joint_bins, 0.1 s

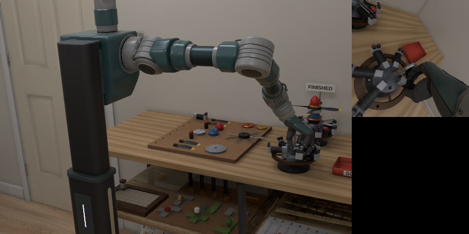R joints 45 95 -79 104 48 -58 94, 354 -559 84, -12 7 -99, 41 -90 -11, 20, tips 15 29 124, 24 63 125, 7 64 125, -10 42 56, -22 42 51. Torso joints 779. Base. Camera -1105 -952 695, 82 49 -30, 50 -86 -5

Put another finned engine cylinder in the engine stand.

128 127 129 127 129 124 131 13 128 128 128 128 128 128 128 128 128 128 128 128 128 128 128 128 128 128 128
